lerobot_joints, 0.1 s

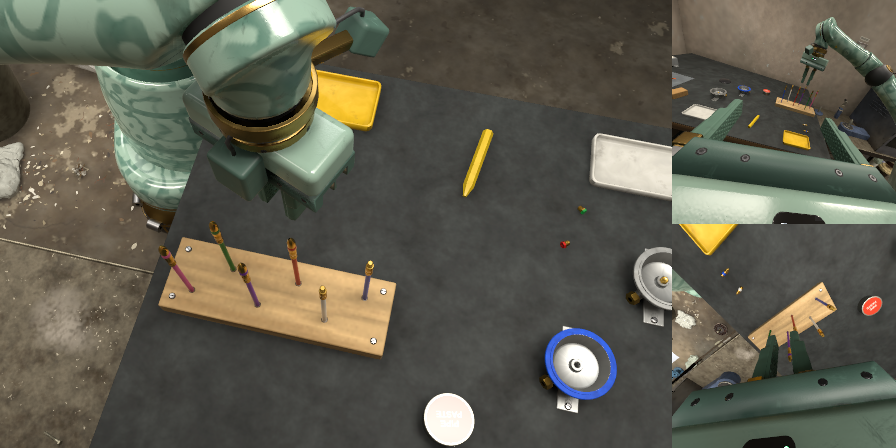R joints 143 15 -103 53 163 -130 158, 659 -140 184, 1 1 -100, 96 29 1, 18. L joints -48 72 100 141 141 -35 173, 454 259 241, 67 -74 -10, -74 -67 6, 110. Torso joints 105. Camera 861 -239 627, -32 24 -92, 60 80 0
{"right_j1.pos": 142.8, "right_j2.pos": 14.7, "right_j3.pos": -103.0, "right_j4.pos": 53.2, "right_j5.pos": 163.5, "right_j6.pos": -129.7, "right_j7.pos": 158.5, "right_grip.pos": 16, "left_j1.pos": -47.6, "left_j2.pos": 72.4, "left_j3.pos": 100.4, "left_j4.pos": 141.1, "left_j5.pos": 140.9, "left_j6.pos": -35.4, "left_j7.pos": 172.6, "left_grip.pos": 100, "t1.pos": 104.7}

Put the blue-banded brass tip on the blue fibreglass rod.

{"right_j1.pos": 140.7, "right_j2.pos": 18.4, "right_j3.pos": -93.0, "right_j4.pos": 65.6, "right_j5.pos": 162.8, "right_j6.pos": -134.8, "right_j7.pos": 147.7, "right_grip.pos": 16, "left_j1.pos": -47.7, "left_j2.pos": 72.4, "left_j3.pos": 100.7, "left_j4.pos": 141.0, "left_j5.pos": 141.0, "left_j6.pos": -35.5, "left_j7.pos": 172.8, "left_grip.pos": 100, "t1.pos": 103.5}
